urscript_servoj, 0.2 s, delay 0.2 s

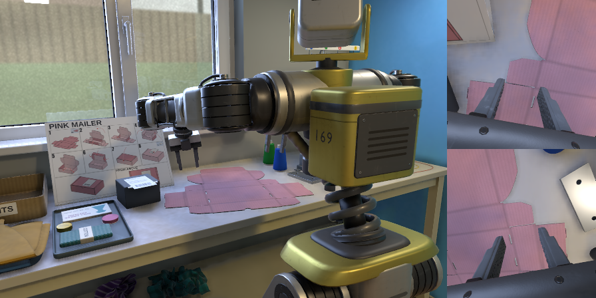R joints 86 36 -87 76 88 -83 50, 550 -189 134, 7 10 -99, -17 -98 -11, 50. L joints 83 20 -89 53 88 -74 20, 616 138 96, 14 -14 -98, -22 -97 11, 50. Torso joints 348. Base. Camera -527 468 420, 90 -37 -22, -39 -92 -2
servoj([1.4934, 0.6278, -1.5157, 1.3257, 1.5445, -1.4449, 0.8664]) # right
rq_move(138) # right
servoj([1.4480, 0.3490, -1.5490, 0.9179, 1.5364, -1.2869, 0.3467]) # left
rq_move(138) # left
set_torso([0.348])
set_base([0.000, 0.000, 0.0000])

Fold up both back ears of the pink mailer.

servoj([1.3842, 0.5741, -1.5505, 1.2286, 1.5119, -1.3594, 0.8597]) # right
servoj([1.4026, 0.3328, -1.5594, 0.8863, 1.5212, -1.2379, 0.3322]) # left
set_torso([0.350])
set_base([0.000, 0.000, 0.0001])
